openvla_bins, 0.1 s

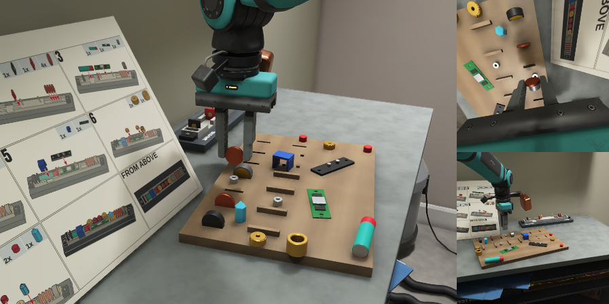R 11 -3 710, -1 91 41, -96 -13 26, 28. Camera 358, 1 -92 -40

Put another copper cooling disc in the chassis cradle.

128 116 148 128 130 129 54
